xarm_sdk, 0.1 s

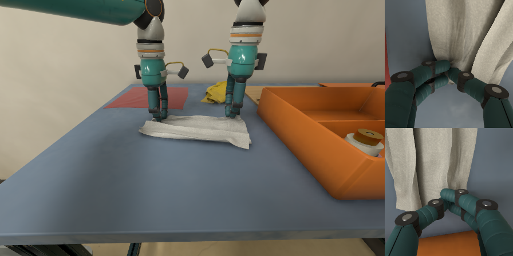R 524 -103 43, 1 0 -100, 99 -13 1, 0, tips 0 -4 145, 12 -3 144, -12 6 147. L 554 92 15, -2 1 -100, -100 2 2, 0, tips 0 7 143, 12 -6 145, -12 -8 145. Base. Head 0 32. Camera 197 0 199, 85 0 -53, 0 -100 0
right.set_servo_cartesian([524.3, -103.1, 42.5, 179.5, 0.0, 82.3])
right.set_gripper_position(0)
right.move_thumb(0.0, -3.7, 145.1)
right.move_index(11.5, -2.8, 143.7)
right.move_middle(-11.5, 6.1, 147.0)
left.set_servo_cartesian([553.6, 92.0, 15.3, 179.0, 0.3, -91.2])
left.set_gripper_position(0)
left.move_thumb(0.0, 7.3, 143.5)
left.move_index(11.5, -6.4, 144.7)
left.move_middle(-11.5, -7.6, 144.8)
base.move(0.0, 0.0, 0.0)
head.move(-0.1, 32.1)

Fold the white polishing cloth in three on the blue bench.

right.set_servo_cartesian([524.3, -103.1, 44.5, 179.5, 0.0, 82.3])
right.move_thumb(0.0, 15.3, 134.1)
right.move_index(11.5, -10.8, 139.7)
right.move_middle(-11.5, -12.0, 138.3)
left.set_servo_cartesian([553.6, 93.0, 13.3, 178.8, 0.5, -91.2])
left.set_gripper_position(1)
left.move_thumb(0.0, -0.7, 140.5)
left.move_index(11.5, -1.4, 142.7)
left.move_middle(-11.5, -1.6, 142.8)
head.move(0.1, 32.1)
